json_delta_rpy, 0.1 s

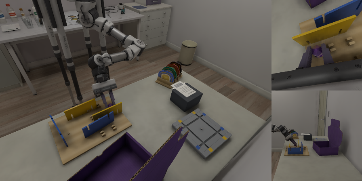R 744 -227 43, 67 -18 -72, -27 -96 -1, 26. Base. Camera 1187 -496 587, -53 53 -66, 69 73 3

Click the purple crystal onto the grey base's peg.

{"arm": {"position": {"x": -0.1, "y": 0.0, "z": 14.0}, "grip": 0.00}}
